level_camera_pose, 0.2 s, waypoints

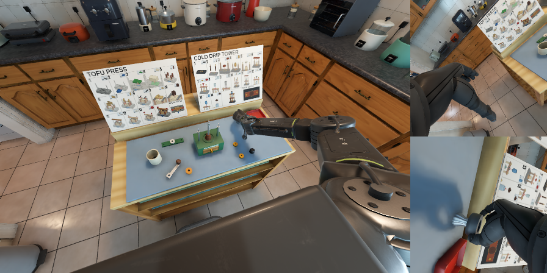R 216 617 582, 47 61 64, -81 1 59, 26, tips 13 17 104, 13 74 106, 5 37 53, -9 36 47, -18 35 43. L -546 278 45, 0 100 0, 29 0 -96, 81, tips 13 10 103, 18 -89 104, 3 -89 105, -11 -90 102, -24 -88 86. Base. Head -17 54. Camera 1464, 0 81 58, 100 0 0
R554654395547561564419501559026t500500500i500500500m500500500r500500500l500500500 L363569261500600500529500404081t500500500i500500500m500500500r500500500l500500500 B500500500 E500500

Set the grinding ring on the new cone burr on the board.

R554661395548560564419501559011t501521494i501480499l501499501 L363570261500600500529500404081 E501500
